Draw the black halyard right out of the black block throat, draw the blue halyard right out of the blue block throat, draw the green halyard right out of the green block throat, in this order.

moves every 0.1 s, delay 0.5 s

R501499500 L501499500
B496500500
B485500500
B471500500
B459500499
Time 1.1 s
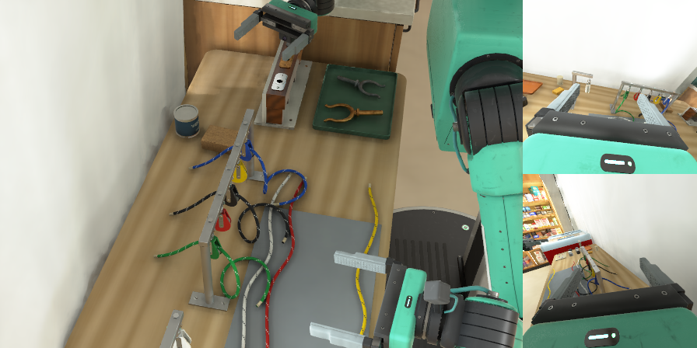C545 R502694539440507420420498560110e566684671 L524695391407511536535490593110e619760410

B449500499
B443500499
B441500500
B443500500
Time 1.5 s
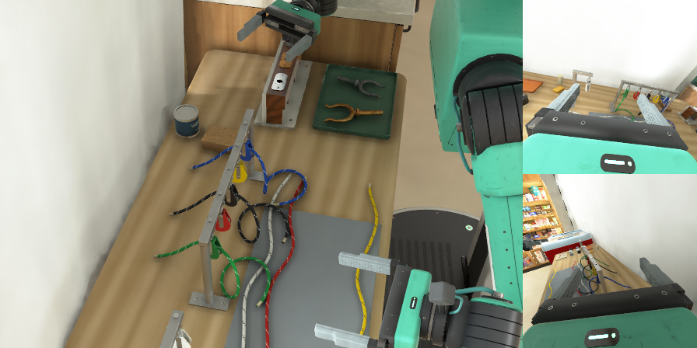C545 R505694538440507420420498560110e568683670 L527695390407511536535489593110e621760410

B450500499
B459500499
B470500500
B484500500
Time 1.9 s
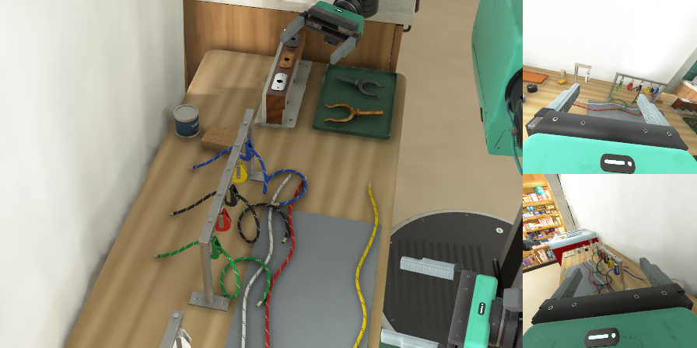C545 R529694536440507420420498560110e590683668 L551695387407511536535490593110e642760407

hold
R498501501
hold
hold
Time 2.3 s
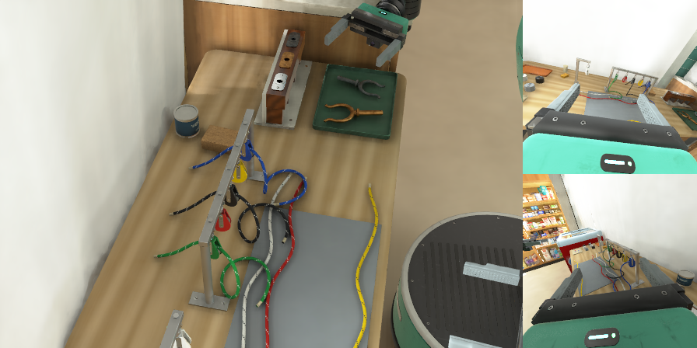C545 R550693533440507420420498560110e612684665 L571695385408511536535490593110e664760404

L502499501500500500497
L494501508499500497500
L486502516497499494493
L478504525496499491500
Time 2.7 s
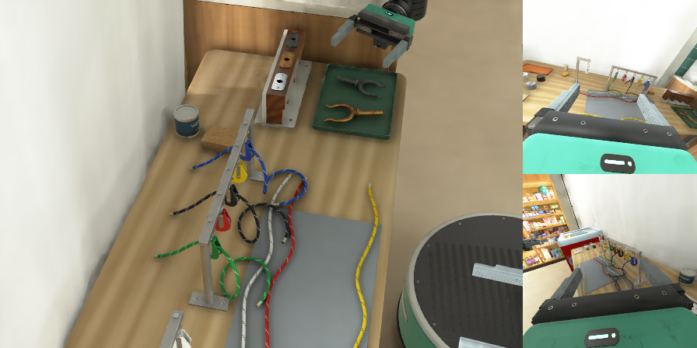C545 R551694533440507420420498560110e616684665 L572695385408511536535490593110e668760404

L472505532495499489494
L468505536495499487500
L467506537494499486493
L467506537494498486500
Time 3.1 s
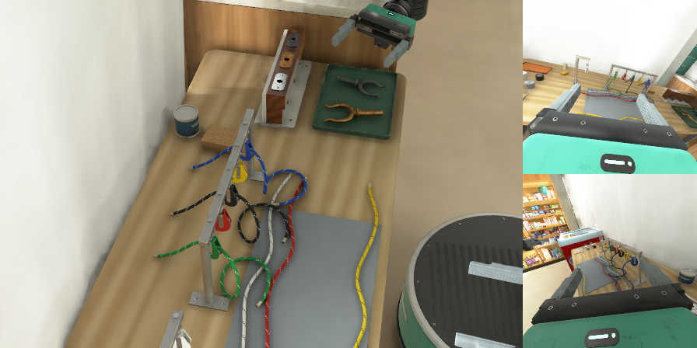C545 R552694533440507420420498560110e616684665 L571696387408514536535490593100e668760403

L468505537494498486493
L468504538494499486500
L468505538494499487493
L469505536495499487500
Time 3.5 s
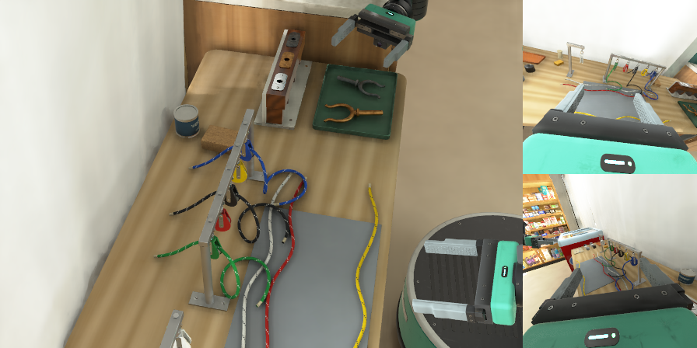C545 R552694533440507420420498560110e616684665 L558698402412533533532491594087e666753393

L471503534495499488493
L478502526496499490500e461429475
L486501517497499493500e472447487
L490501513498499495500e476465495
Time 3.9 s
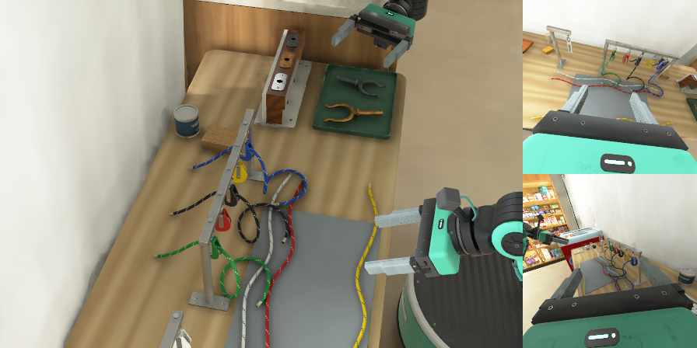C545 R552694533440507420420498560110e616684665 L543702418420554527528494596073e651736374

L491501511499499496500e475488503
L490501510499500496500e471509510
L489501512498500495494e464525517
L484502520497499493500e447537531
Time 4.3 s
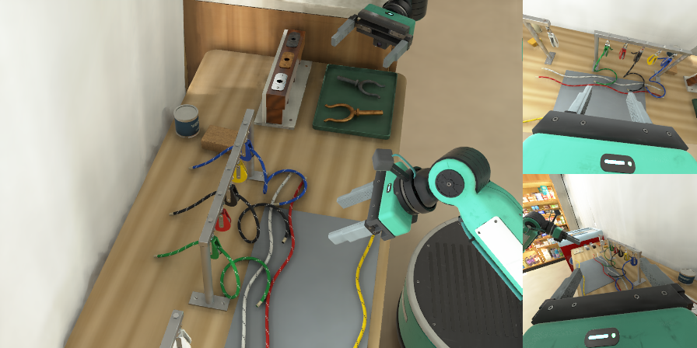C545 R552694533440507420420498560110e616684665 L532704431430569521526497597066e632706360

L477503528496499490500e433533542
L472504534495499488493
L470504537495499487500e435501545
L471503537494499487494e443482538
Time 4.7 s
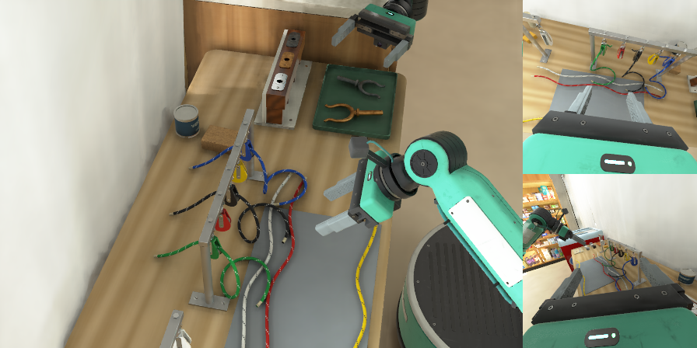C545 R552694533440507420420498560110e616684665 L528705436435574518524498597066e621699360

L473502534494499487500e453470531
L477501529496499489497e463469526
L483501520497499493500e476476518
L490501511498499496500e486485511
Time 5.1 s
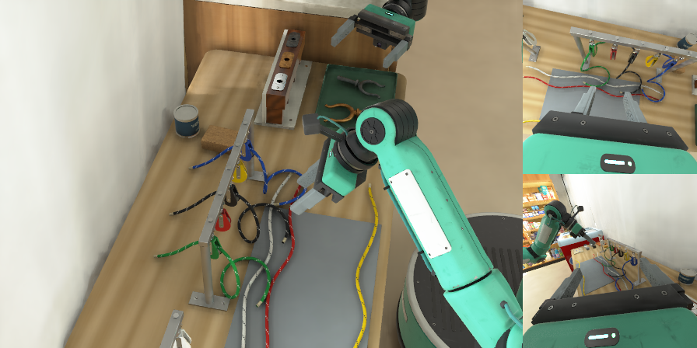C545 R552694533440507420420498560110e616684665 L517707449448584512523500597053e595712377

L497500504
hold
hold
hold
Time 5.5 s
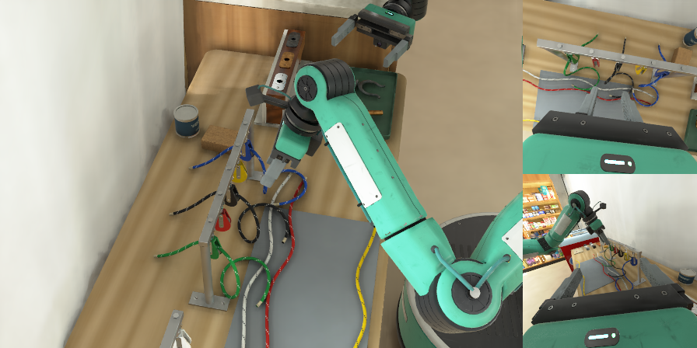C545 R552694533440507420420498560110e616683665 L505709463464593504522505597044e574701392

hold
hold
L502498499
hold
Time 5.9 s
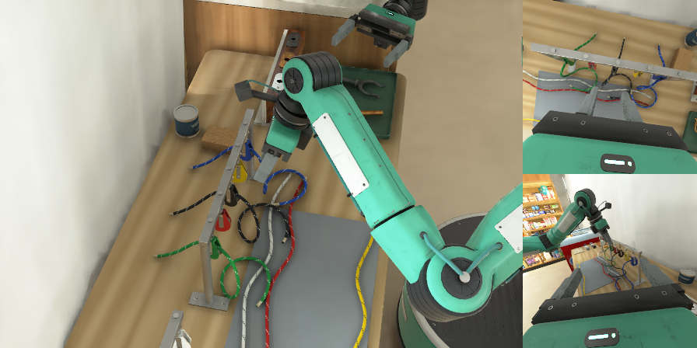C545 R552694533440507420420498560110e616683665 L504709465466594502521506598044e570697395

L501499500
hold
L500500500500501500500
L500506499499503500500
L499514498498506500496
L496521497497509501500
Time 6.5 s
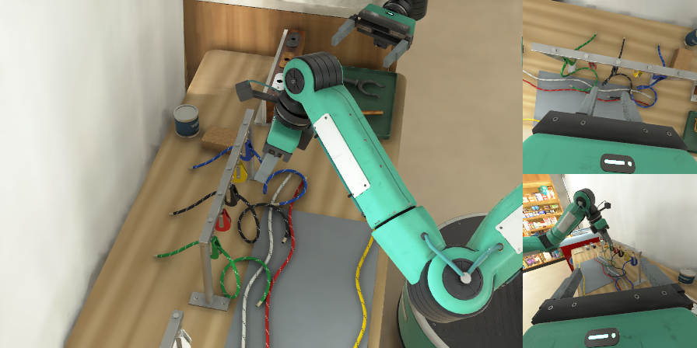C545 R552694533440507420420498560110e616683665 L504709465466594502522505598044e570697395

L495526495496511501500
L496529495495512501500
L495527496496512501496
L496523498497510501500
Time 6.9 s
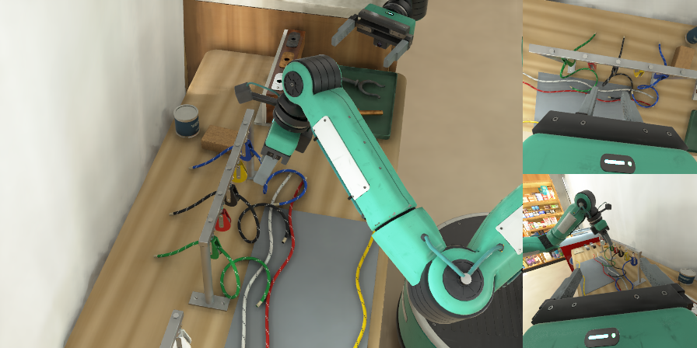C545 R552694533440507420420498560110e616683665 L504711465466594502525506597044e571698394

L496519499497506500500
L495517499498503500500
L495517500
L496515500
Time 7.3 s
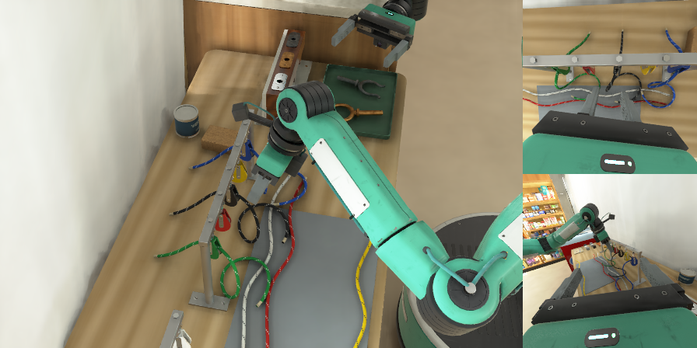C545 R552694533440507420420498560110e616683665 L501723463465594502541513590036e574701392

L496513500
L498508500
hold
hold
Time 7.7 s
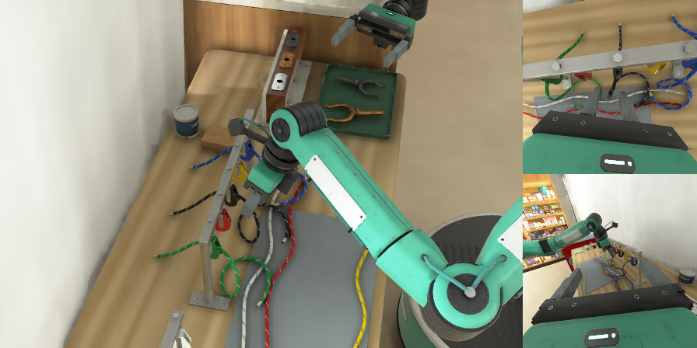C545 R552694533440507420420498560110e616683665 L499732462465594502548516586036e575704392

L501498500500500500464
hold
hold
hold
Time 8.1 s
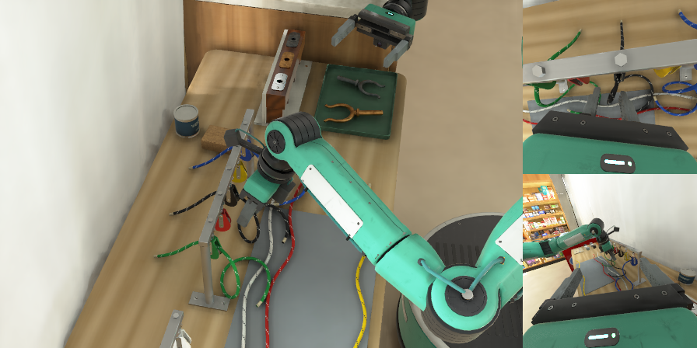C545 R552694533440507420420498560110e616683665 L497737462465594502548516586036e575706392

hold
hold
L510497496
L521495492500499500500
L530494488500498499500
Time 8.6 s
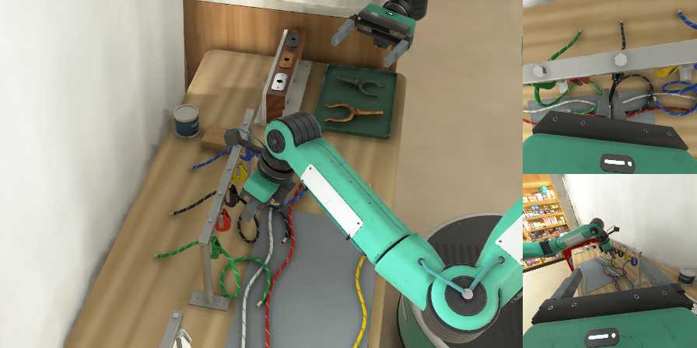C545 R552694533440507420420498560110e616683665 L497737462465594502548516586005e575706392

L536493485
L539493484499498498500
L540493484499498498500
L540495484499498498500
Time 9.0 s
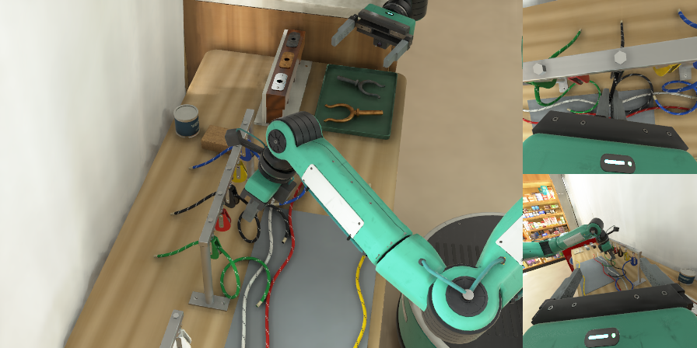C545 R552694533440507420420498560110e616683665 L499737462465594502548516586005e576706391

L539499484499498498500
L537505485499498498500
L534512486
L529518488499499498500
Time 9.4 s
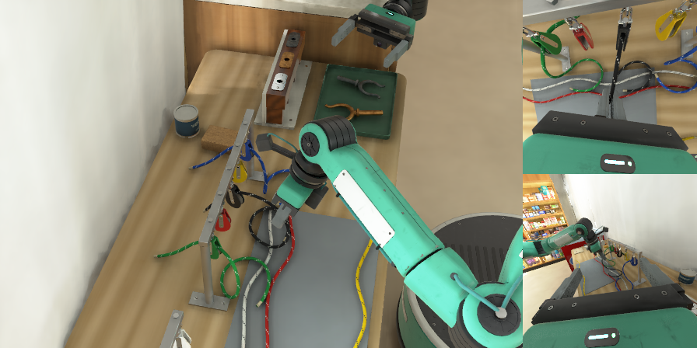C545 R552694533440507420420498560110e616684665 L513734455466594501546516587005e585704382

L524521490
L520525491
L517527492
L513524494
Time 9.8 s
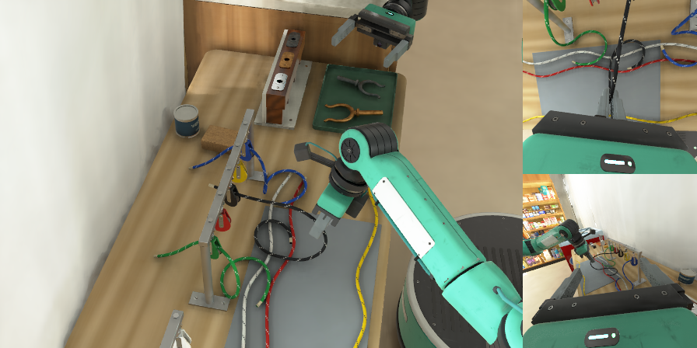C545 R552694533440507420420498560110e616684665 L530734448468595499544516588005e596700372

L510518496499500499500
L506509498
L502502500500500500500
hold
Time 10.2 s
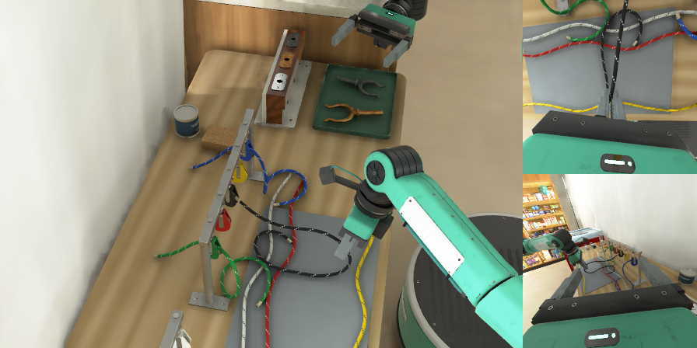C545 R552694533440507420420498560110e616684665 L541743443470595497543516589005e606698366

hold
hold
hold
hold
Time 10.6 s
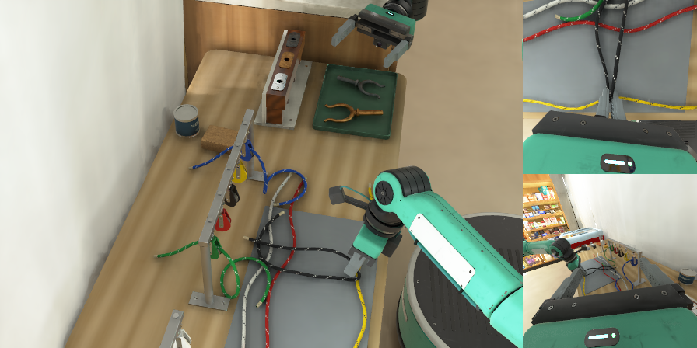C545 R552694533440507420420498560110e616684665 L545751441471596497543516589005e610699364

L501500501
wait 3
L501499500500500500539
hold
L500499500
hold
